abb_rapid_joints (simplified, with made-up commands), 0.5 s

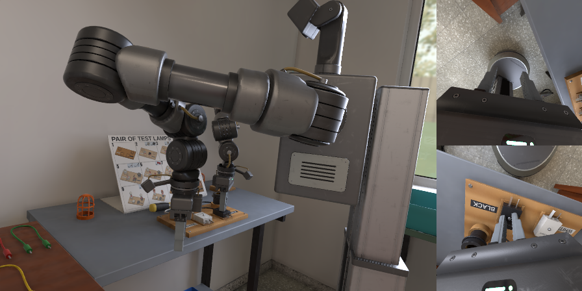R joints 94 21 -117 136 -69 -15 -165, 345 -172 51, 0 0 -100, -10 99 0, 13. L joints 100 28 -117 143 -69 -12 41, 336 213 83, 0 0 -100, 35 -94 0, 50. Torso joints 745. Base. Camera 62 834 403, 30 -95 -12, -95 -31 9
T_ROB_R: MoveAbsJ [94.4,20.9,-117.2,135.6,-68.5,-14.9,-165.2], v10, fine, tool0;
T_ROB_R: g_MoveTo 12.9;
T_ROB_L: MoveAbsJ [99.9,28.1,-117.5,142.8,-68.9,-12.4,40.7], v10, fine, tool0;
T_ROB_L: g_MoveTo 50.1;
Set_torso [744.9];
Set_base [0.0,0.0,0.0];

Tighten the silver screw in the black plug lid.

T_ROB_R: MoveAbsJ [94.3,21.0,-117.2,135.7,-68.6,-15.1,-165.8], v10, fine, tool0;
T_ROB_R: g_MoveTo 0.0;
T_ROB_L: MoveAbsJ [99.9,28.1,-117.5,142.8,-68.9,-12.5,40.7], v10, fine, tool0;
